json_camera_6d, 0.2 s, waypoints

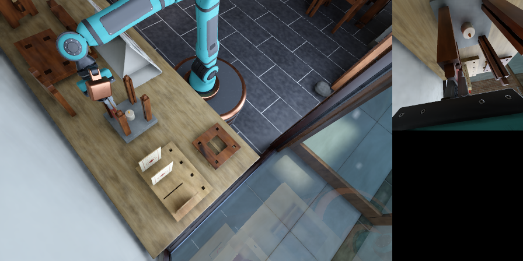R -312 -94 799, 32 75 58, 73 -58 36, 3. Camera 919, 12 -41 -90
{"arm": {"position": [-0.312, -0.094, 0.799], "rotation": [-0.608, -0.304, 0.733, 0.727, -0.584, 0.361], "gripper": 0.003}}

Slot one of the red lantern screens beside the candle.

{"arm": {"position": [-0.315, -0.089, 0.812], "rotation": [-0.609, -0.305, 0.732, 0.727, -0.584, 0.361], "gripper": 0.000}}
